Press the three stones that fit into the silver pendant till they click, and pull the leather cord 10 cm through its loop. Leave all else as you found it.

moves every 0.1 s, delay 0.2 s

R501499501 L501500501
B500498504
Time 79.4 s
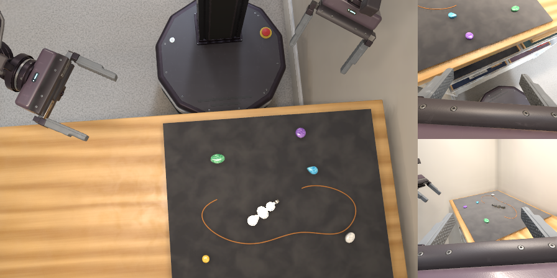C583 R455662284592507462462496408110e388585347 L559684316465573442411493544110e581619431

B499493513
B498485526
B497478538
B497472549
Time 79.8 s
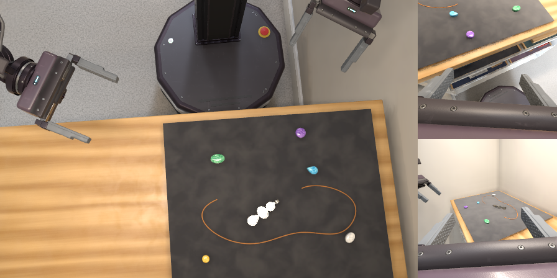C583 R456662282594507465466496406110e387585342 L560685318467573440409492541110e576619434

B496467559
B496463566
B497460571
B497458574
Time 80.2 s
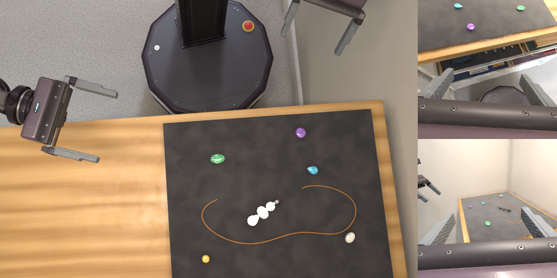C583 R459662273598507482482496402110e381585319 L554684326478573436403493525110e551619443

B496458575
B496460572
B497462568
L502500501 B497466561
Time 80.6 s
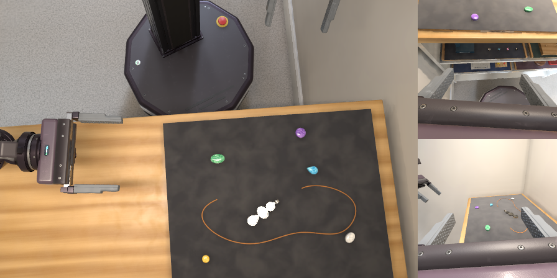C583 R466662261600507505505496400110e379585289 L547684334493573432400493502110e517619448

B497471553
B497476543
B498483531
B499490518
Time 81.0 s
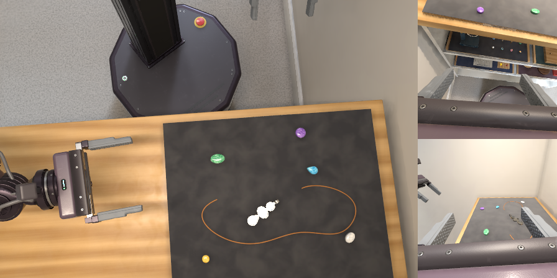C583 R473662254597507521522496402110e383585267 L540684339505573432401493485110e492619447

hold
hold
hold
hold
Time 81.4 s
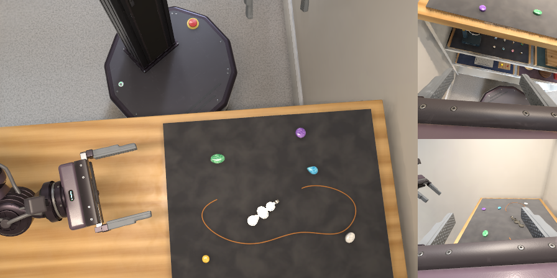C583 R474662252597507524525496403110e384585263 L539685340507573432402493482110e488619446

hold
hold
hold
hold
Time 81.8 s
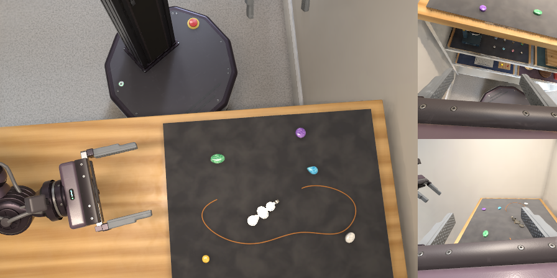C583 R474662252597507524525496403110e384585263 L539684340507573432402493482110e488619446

R515504502499501504460
R530509503499502508460
R541512504498503510460
R546516504497504513500
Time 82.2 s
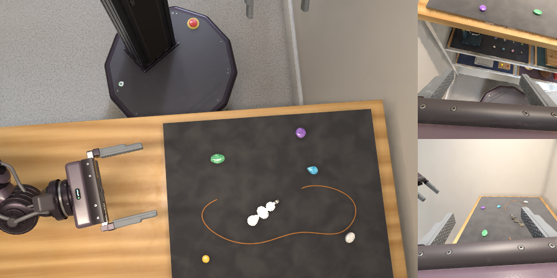C583 R481665253597512523523497403110e384586263 L539684340507573432402493482110e488619446

R548517505497504514460
R549516505498503515460
R549516504498503515460
R549516504498504514472
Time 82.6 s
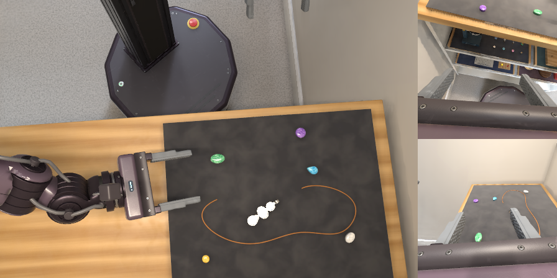C583 R502672254593531517519498402060e385596263 L539684340507573432402493482110e488619446

R548517504499504514500
R548517504499503514500
R548516505498503514500
R549516505498504514500
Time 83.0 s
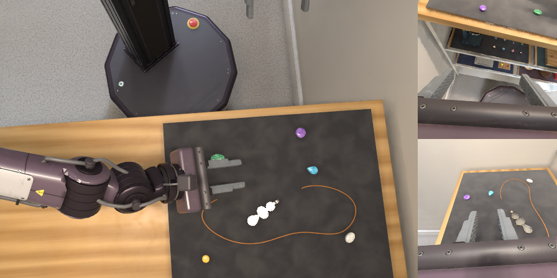C583 R524680256586550512514499401032e396616263 L539684340507573432402493482110e487619446

R548516504499504514500
R547516504499503514500
R547516504499503513500
R546516505500503513500
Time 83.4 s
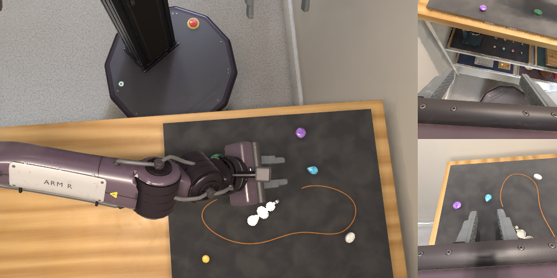C583 R545687257574567506509499400032e419631260 L539684340507573432402493482110e487619446

R537513504500503511500
R527509503499502508500
R513505502
R503500501500501501500
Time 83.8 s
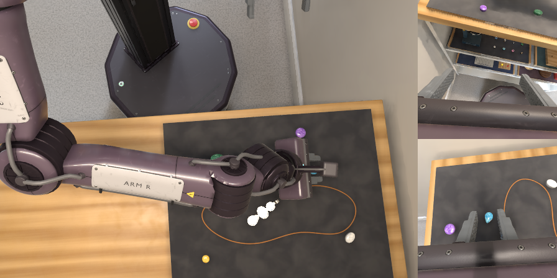C583 R563694259562578503506500400032e443634261 L540685340507573432402493482110e487619446

L498499500
hold
hold
hold
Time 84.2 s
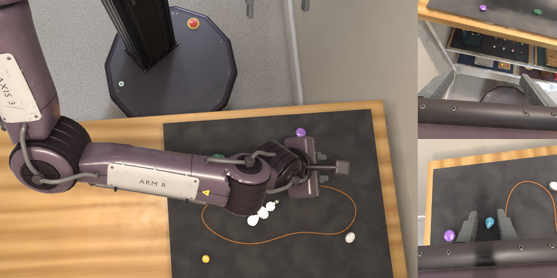C583 R563694259561579503505500400032e445634261 L539684340507573432402493482110e487619446

R500512499
R500523499
R500523500
R500517499
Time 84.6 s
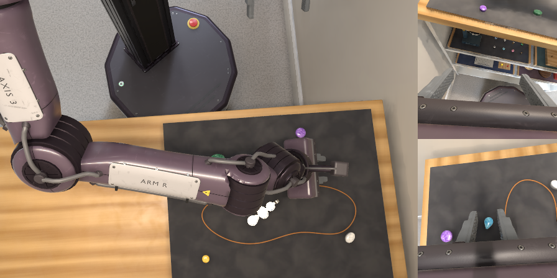C583 R564699259561579503505500400032e446635262 L540684340507573432402493482110e487619446

R499510500
hold
hold
R499498500500501500468
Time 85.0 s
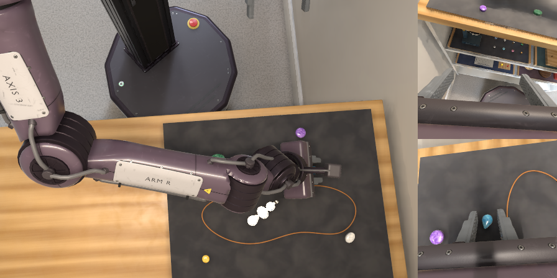C583 R564704258561579503505500400032e447636263 L540684340507573432402493482110e487619446

R500499500
hold
hold
hold
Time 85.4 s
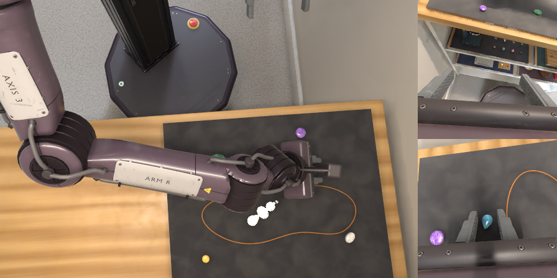C583 R564704258561579503504500400032e447636263 L539684340507573432402493482110e487619446

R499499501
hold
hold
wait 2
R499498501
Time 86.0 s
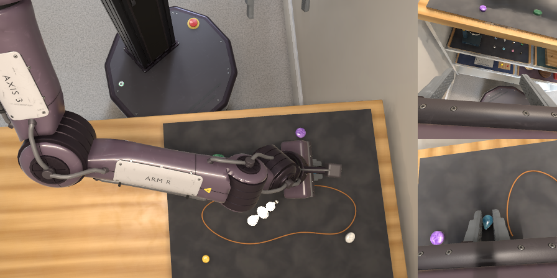C583 R564704258561579503504500400016e447636263 L540684340507573432402493482110e487619446

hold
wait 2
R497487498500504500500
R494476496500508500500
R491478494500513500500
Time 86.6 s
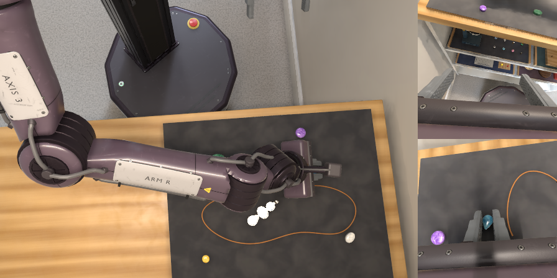C583 R564704258561579502503500400016e446636263 L540684340507573432402493482110e487619446

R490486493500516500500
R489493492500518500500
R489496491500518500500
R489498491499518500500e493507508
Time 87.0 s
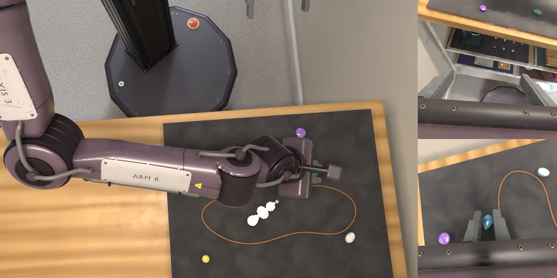C583 R560695255561579489482500402017e440637263 L539684340507573432402493482110e487619446

R489499491499519500500
R489500492500519500500
R489499491500518500500
R489499491500518500500
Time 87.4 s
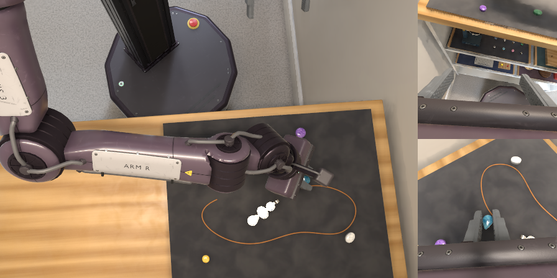C583 R555695251555579473455500411016e437639266 L539684340507573432402493482110e487619446

R489500492500518500500
R488500492499518500500
R488499492499518500500
R489499492500518500500
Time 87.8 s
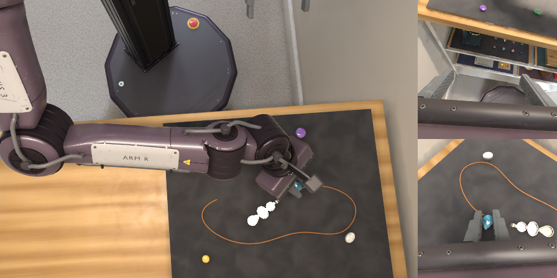C583 R551695247545579459433500426016e437640267 L539684340507573432402493482110e487619446

R489499492500518500500
R488499492499519500500
R488499491499519500500
R488499492500518501500
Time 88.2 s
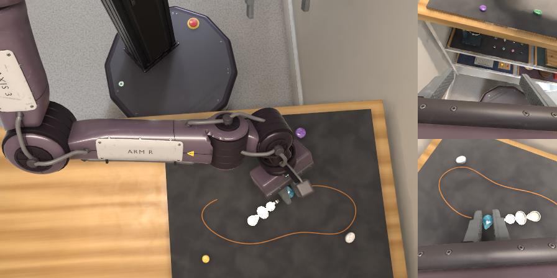C583 R546695243532579448415500448016e439641268 L539684340507573432402493482110e487619446

R488499493500518501500
R488499492500518500500
R488500492500518500500
R488500492500518500500
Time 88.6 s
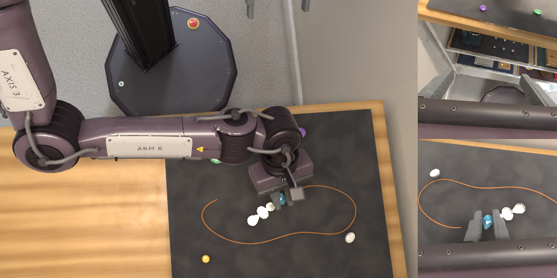C583 R541695239516579441403500474016e443641269 L540684340507573432402493482110e487619446

R488500492499518500500
R488500493499518500500
R488501493500518500500
R488502493500518500500
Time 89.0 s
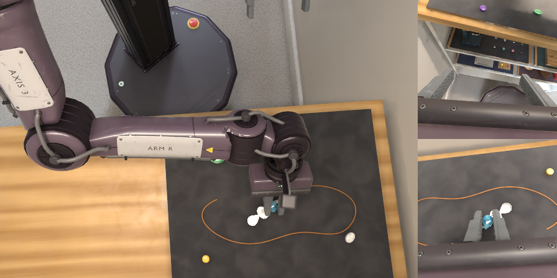C583 R536695235499579438400500501016e447641269 L540684340507573432402493482110e487619446

R488503493500519500500
R488504493500519500500
R488506493500518500500
R488508493500517500500
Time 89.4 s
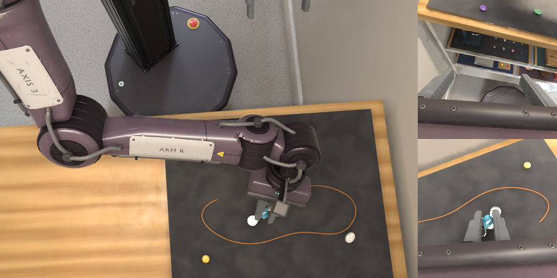C583 R531697232482579441405500530016e452642271 L540684340507573432402493482110e487619446

R489508494500516500500
R493505497499510500500
R497501499
R499499500500500500500
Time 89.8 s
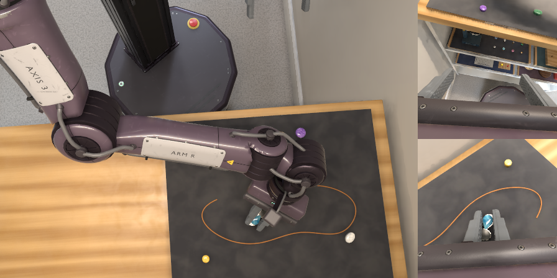C583 R526700229468579448415500552016e456641273 L540684340507573432402493482110e487619446

hold
R499500501
R500504501500502500500
R500507502500504500500
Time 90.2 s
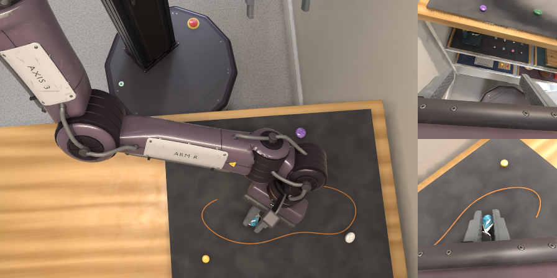C583 R526700229467579448415500553016e457641273 L539684340507573432402493482110e487619446

R500506501
R499505501
R499506501
R499506501
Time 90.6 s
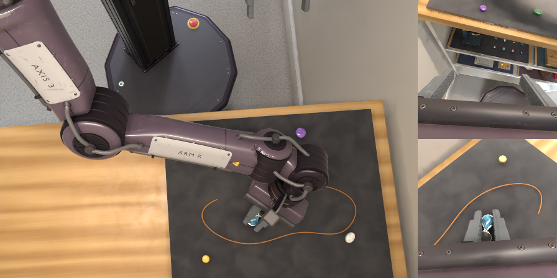C583 R526703229465579449417500556016e459642274 L540684340507573432402492482110e487619446

hold
R499504500
hold
hold
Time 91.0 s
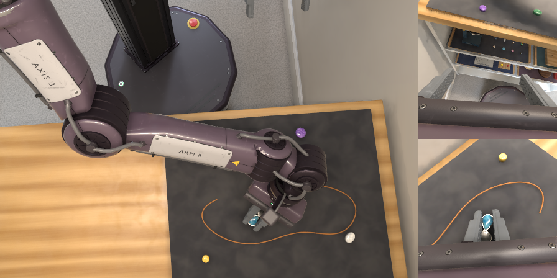C583 R526704229465578449417500556016e459641274 L539684341507573432402493482110e487619446

R499502500
R499500500
R499497500
R499496500
R499496501
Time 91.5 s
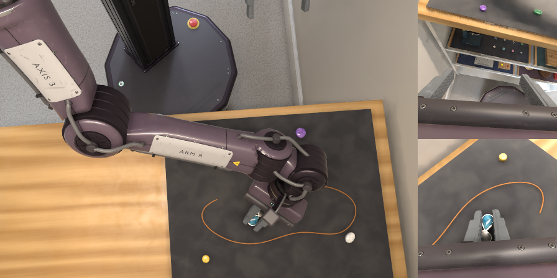C583 R527704229465579449417500556016e459642274 L540685340507573432402492482110e487619446

hold
hold
hold
R499502500
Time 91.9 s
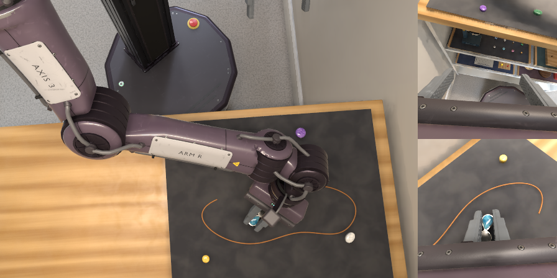C583 R527703229465579449417500556016e459642274 L540684340507573432402493482110e487619446

R499503500500500500514
R499502501500500500506
hold
hold
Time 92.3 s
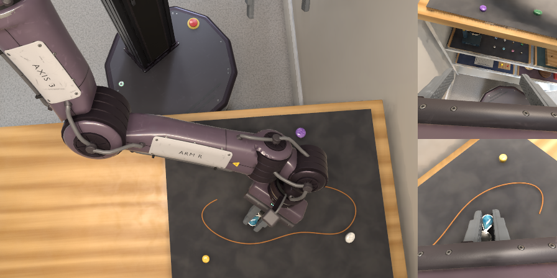C583 R526704229465579449417500556016e459642274 L540684340507573432402493482110e487619446

hold
hold
R499499500
hold
